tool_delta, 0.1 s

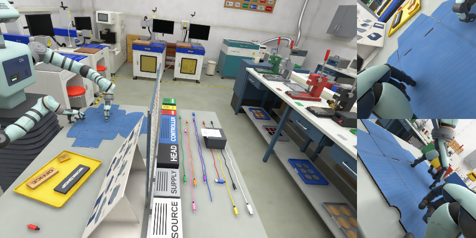R -567 682 1005, 22 97 8, 91 -24 34, 27, tips 12 12 90, 13 67 92, 5 37 63. L -409 675 1083, 0 100 0, -22 0 98, 52, tips 13 5 104, 13 -84 105, 5 -37 62. Base. Camera 1538, 5 51 86, 99 -11 0

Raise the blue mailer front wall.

R500501507504500500501t501499501i500500500m500500501 L502501512500500500485t501494501i501501500m500500500 B500500500
